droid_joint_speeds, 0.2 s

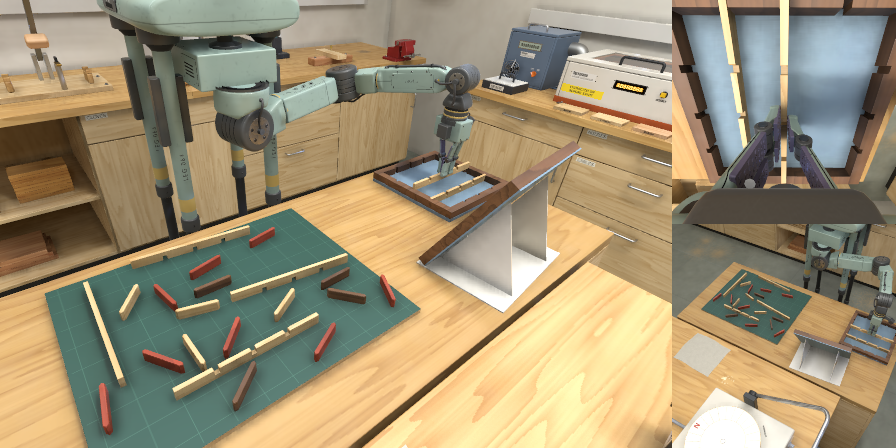R joints -103 97 79 89 -97 -100 101, 514 468 61, 0 0 -100, -100 -3 0, 7. Torso joints 616. Base. Camera 1146 -441 548, -65 53 -55, 61 79 4

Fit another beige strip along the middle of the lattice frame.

[0.00, -0.01, 0.01, 0.01, 0.01, 0.01, -0.01, 1.00, 0.000, 0.000, 0.000, 0.00]
